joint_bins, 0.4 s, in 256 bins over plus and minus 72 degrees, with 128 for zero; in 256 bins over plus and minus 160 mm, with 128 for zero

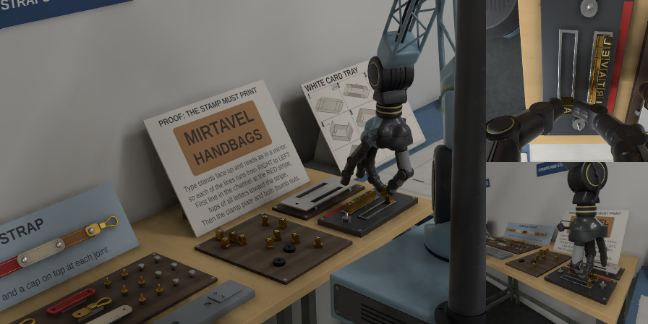R joints 52 30 17 118 -13 31 -31, 519 -347 61, 5 1 -100, 100 7 5, 7, tips 0 -15 175, 30 96 176, 0 14 177, -30 95 176. Torso joints 508. Base. Camera -606 1072 809, 71 -61 -35, -67 -74 -6

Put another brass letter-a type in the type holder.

128 129 128 128 128 127 128 0 128 128 128 128 128 128 128 128 128 128 128 128 128 128 128 128
